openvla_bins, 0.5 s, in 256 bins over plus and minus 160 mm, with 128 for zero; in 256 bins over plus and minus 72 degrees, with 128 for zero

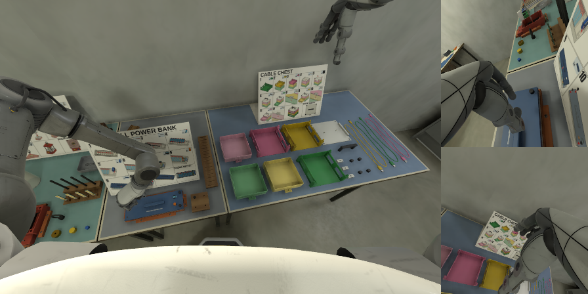R 301 -280 472, 0 57 82, 1 -82 57, 104, tips 9 -10 133, 25 112 135, 6 113 135, -11 113 131. L -360 228 706, -6 58 81, 81 -45 38, 7, tips 17 -34 122, 18 -68 124, 7 -47 80, -11 -43 71. Base. Camera 784, 0 -57 -82

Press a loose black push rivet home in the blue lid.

129 128 128 128 128 128 255 128 128 128 128 128 128 128 128 128 128 128 128 230 132 123 130 131 126 18 128 128 128 128 128 128 128 128 128 128 128 128 128 128 128
